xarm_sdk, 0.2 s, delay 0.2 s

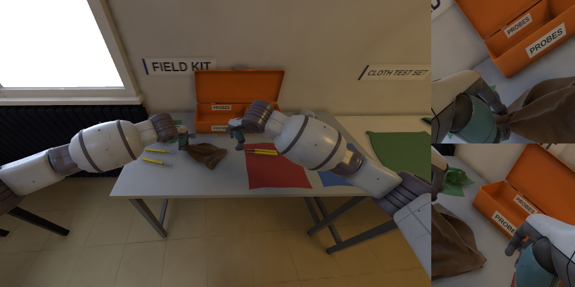R 720 -90 931, 0 -1 -100, 97 23 0, 39, tips 22 17 144, 22 99 145, 8 54 93. L 735 160 880, 1 0 -100, -100 0 -1, 0, tips 22 -52 152, 31 -71 154, 6 -66 152. Base. Head 0 45. Camera 196 0 1447, 71 0 -71, 0 -100 0
right.set_servo_cartesian([720.3, -90.0, 930.7, 179.8, 0.4, 103.5])
right.set_gripper_position(277)
right.move_thumb(22.2, 17.3, 143.6)
right.move_index(22.5, 98.6, 144.7)
right.move_middle(8.4, 54.5, 92.8)
left.set_servo_cartesian([735.4, 160.3, 880.3, -179.4, 0.1, -90.2])
left.set_gripper_position(0)
left.move_thumb(21.9, -52.2, 151.5)
left.move_index(30.5, -70.8, 154.5)
left.move_middle(6.3, -66.0, 152.3)
base.move(0.0, 0.0, 0.0)
head.move(0.1, 45.1)

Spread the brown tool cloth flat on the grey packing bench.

right.set_servo_cartesian([716.8, -90.1, 931.2, 179.8, 0.1, 116.6])
right.set_gripper_position(278)
right.move_thumb(22.1, 17.2, 143.5)
right.move_index(22.5, 98.7, 144.8)
right.move_middle(8.4, 54.5, 92.9)
left.set_servo_cartesian([715.6, 154.4, 907.1, -174.8, 0.1, -90.1])
left.move_thumb(23.7, -69.9, 144.5)
left.move_index(29.4, -55.1, 148.4)
left.move_middle(6.6, -62.7, 151.4)
base.move(-0.1, 0.0, 0.0)
